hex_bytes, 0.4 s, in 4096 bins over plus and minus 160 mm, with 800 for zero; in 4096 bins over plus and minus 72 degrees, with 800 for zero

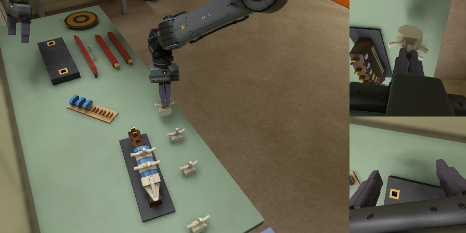R -606 599 1013, -22 91 -35, -76 7 65, 94. L -30 691 747, 4 94 -34, 98 3 19, 7. Base. Camera 809, 0 72 69, 100 0 0

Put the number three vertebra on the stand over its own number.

8008008008008008000004356186BB82B80A799FFF800800800
